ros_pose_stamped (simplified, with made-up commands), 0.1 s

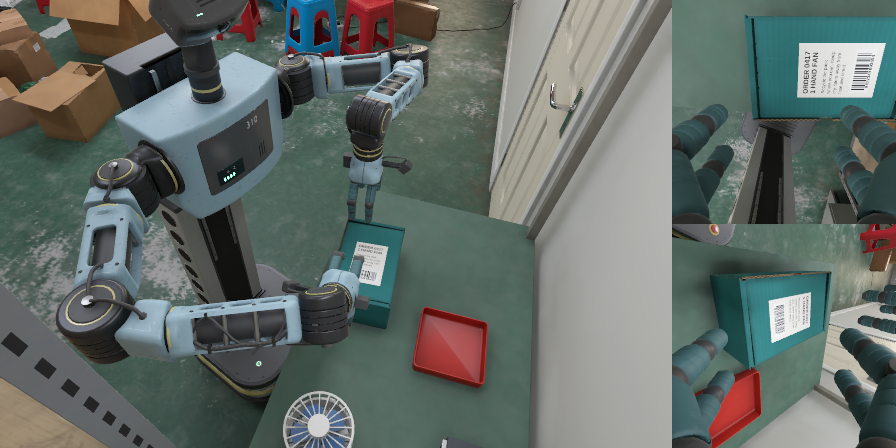R 462 -86 226, -27 65 -71, -28 65 71, 83, tips 19 -50 132, 19 50 131, -19 50 131, -19 -50 131. L 367 120 226, 2 1 -100, 38 -92 0, 83, tips 18 50 131, 19 -50 131, -19 -50 131, -19 50 131. Base. Camera 703 -455 911, -38 53 -76, 80 60 1
right_pose: {position: {x: 0.4624, y: -0.0860, z: 0.2256}, orientation: {x: 0.184, y: -0.906, z: -0.374, w: 0.073}}
right_gripper: {position: 0.0831}
right_thumb: {thumb_x: 0.0189, thumb_y: -0.0498, thumb_z: 0.1316}
right_index: {index_x: 0.0186, index_y: 0.0495, index_z: 0.1309}
right_middle: {middle_x: -0.0186, middle_y: 0.0499, middle_z: 0.1309}
right_ring: {ring_x: -0.0186, ring_y: -0.0496, ring_z: 0.1309}
left_pose: {position: {x: 0.3666, y: 0.1199, z: 0.2262}, orientation: {x: -0.981, y: -0.194, z: -0.013, w: 0.003}}
left_gripper: {position: 0.0832}
left_thumb: {thumb_x: 0.0185, thumb_y: 0.0497, thumb_z: 0.1312}
left_index: {index_x: 0.0186, index_y: -0.0497, index_z: 0.1310}
left_middle: {middle_x: -0.0186, middle_y: -0.0501, middle_z: 0.1314}
left_ring: {ring_x: -0.0186, ring_y: 0.0498, ring_z: 0.1312}
base: {forward: 0.0000, left: 0.0000, turn_left: 0.000}

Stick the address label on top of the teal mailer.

finished: true
